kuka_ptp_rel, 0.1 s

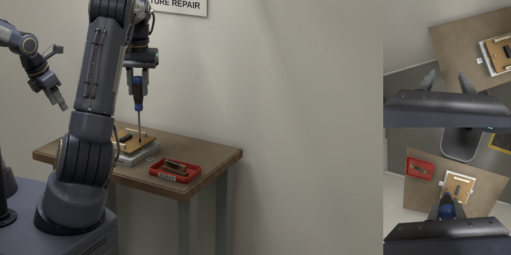R joints -40 33 -19 79 -8 78 6, 473 -50 207, -1 0 -100, -35 94 0, 29. L joints 40 13 39 115 -30 34 -7, 462 245 119, 39 -16 -91, -37 -93 0, 58. Torso joints 490. Base. Camera -914 -1062 769, 80 48 -37, 52 -86 0

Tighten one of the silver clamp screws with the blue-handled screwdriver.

R: PTP_REL {A1 -1.70, A2 0.33, A3 -2.51, A4 0.13, A5 1.29, A6 -0.33, A7 11.27}
R: GRIP(0.0)
